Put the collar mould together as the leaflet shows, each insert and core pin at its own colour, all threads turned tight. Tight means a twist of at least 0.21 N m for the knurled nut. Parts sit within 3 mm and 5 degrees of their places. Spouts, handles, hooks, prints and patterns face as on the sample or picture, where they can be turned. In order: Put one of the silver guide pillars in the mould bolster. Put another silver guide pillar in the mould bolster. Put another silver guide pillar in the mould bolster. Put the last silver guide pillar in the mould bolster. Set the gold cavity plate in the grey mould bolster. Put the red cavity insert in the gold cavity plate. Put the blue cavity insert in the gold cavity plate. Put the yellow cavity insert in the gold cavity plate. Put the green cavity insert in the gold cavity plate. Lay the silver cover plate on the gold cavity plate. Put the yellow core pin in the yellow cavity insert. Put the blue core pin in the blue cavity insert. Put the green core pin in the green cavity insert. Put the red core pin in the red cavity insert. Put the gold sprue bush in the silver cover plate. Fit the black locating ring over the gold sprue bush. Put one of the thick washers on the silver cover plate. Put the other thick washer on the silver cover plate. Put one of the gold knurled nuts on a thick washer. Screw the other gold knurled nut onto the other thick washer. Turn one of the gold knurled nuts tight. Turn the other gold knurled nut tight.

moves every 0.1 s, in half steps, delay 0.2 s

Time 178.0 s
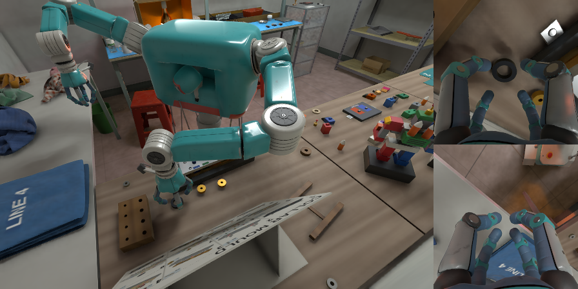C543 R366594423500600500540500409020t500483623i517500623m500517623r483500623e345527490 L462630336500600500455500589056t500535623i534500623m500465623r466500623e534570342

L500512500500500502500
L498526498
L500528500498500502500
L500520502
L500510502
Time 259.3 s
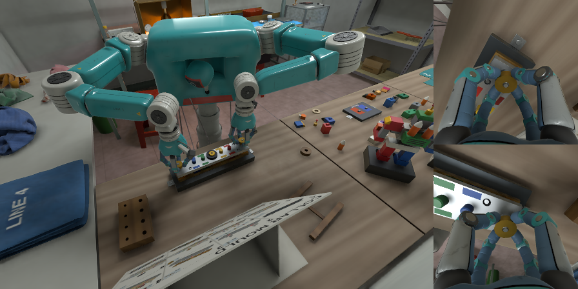C543 R462620359500600498400500496024t500481622i518500622m500518622r482500622e392561379 L519620387500600498597501526023t500519622i518500622m500482622r482500622e588548400

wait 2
R500492502500496500500t500505498i493500497m500494497r508500497 L500494502498498500500t500493497i489500495m500508497r511500495
R500492502500494500500t500500499i499500500m500499500r501500500 L500496502498496500500t500499500i499500500m500501500r501500500
Rt500499500i501500500m500501500r499500500 L500496502500496500500t500502500i501500500m500499500r499500500
R500494502498492500500t500497500i503500500m500502500r497500500 L500496502500492500500t500503500i502500500m500498500r498500500
R500496502498454500500t500496500i504500499m500503499r496500499 L500496502500456500500t500503499i503500499m500497499r497500499
R498498502500414500500i504500500m500504500e498492500 L500498502500416500500t500503500i503500500m500496500r497500500
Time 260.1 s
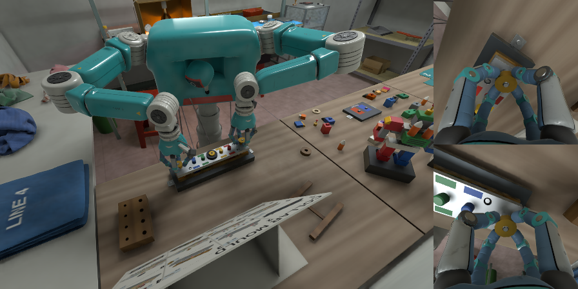C543 R462620359500600499400500493026t500480622i519500623m500519623r480500623e392561379 L519619387500600498596501528025t500520623i520500623m500481622r481500623e588548400

R498498502500396502500t500497500r497500500 L500498502500400502500t500502500i503500500m500497500r497500500
R500498502498392502500i503500501m500503501r497500501 L500498502500398502500i503500500r496500500e500496500
R500498504498392502500t500498501m500503501 L500498502500396502500t500502500i503500500m500497500
R500498502498392500500i502500500 L498496502500396500500t500502501m500497501
R500498502498392500500r499500500e500494500 L500496502500398502500r498500501
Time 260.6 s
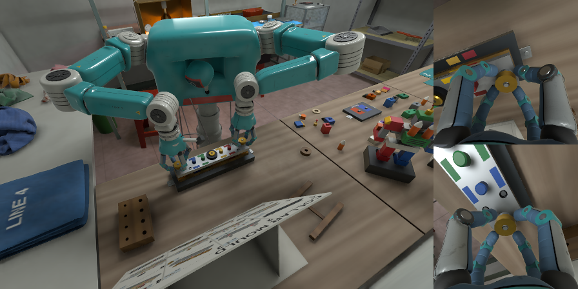C543 R462619359500600498432499427035t500475622i524500623m500524623r476500623e392559379 L519619387500600498554502584033t500524622i524500623m500477622r477500623e588548400

R500498502498392502500i501500500r499500500 L500498502498398502500t500501501
R500496502498392502500 L500498502500396500500
R500498502500392502500 L500498502500396502500m500499500
R498498502498392502500 L500496502500396502500
R500496502498392502500e500492500 L500496502500396502500e498498500
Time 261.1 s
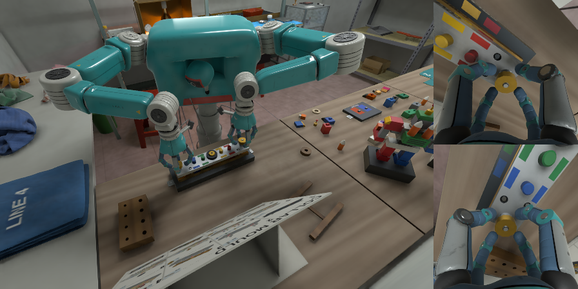C543 R462619359501600498527498404038t500474623i526500623m500526623r474500623e392558379 L519619387500600498460502592038t500526623i526500623m500474623r474500623e588549400

R500496502498392502500 L498498502500396500500
R500496500498392500500 L498498502498398500500
R500498502500392500500 L500498502498398502500
R500498502498392502500 L500496502500396502500
R500498502498392502500e502492500 L500496502500396502500e502500498
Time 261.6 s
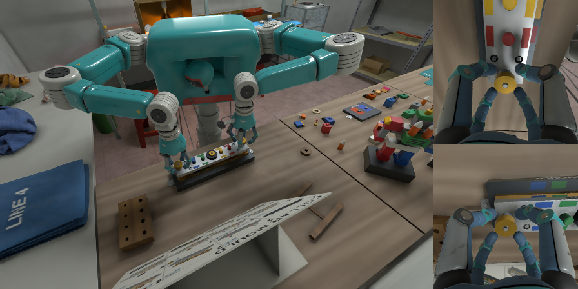C543 R462619359500600498593499464038t500474623i526500623m500526623r474500623e392558379 L518619387500600498404501526039t500526623i526500623m500474623r474500623e588549400

R500496502498392502500 L500498500500396500500
R498496500498392502500 L500498500500396500500
R498498502498392502500 L500498502500398502500
R500498502498392500500 L500496502498398502500
R500496502498392500500e500494500 L500496502498396500500e496498498
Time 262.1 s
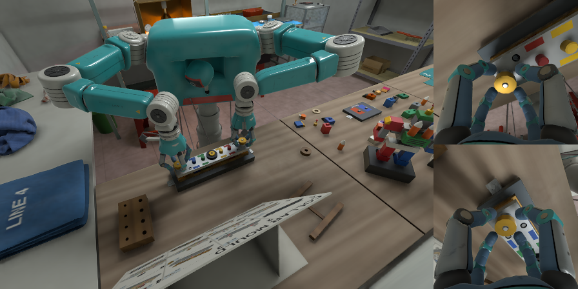C543 R462619359500600498572501569038t500474623i526500623m500526623r474500623e392557378 L519619387500600498431499427039t500526623i526500623m500474623r474500623e588550400

R500496502498392502500 L498498502500396500500
R500496502498392502500 L498498502500396502500
R500498502498392500500 L500498502500398502500
R500498502498400500500 L500496502500404502500
R498496502500438502500 L500496502500440500500
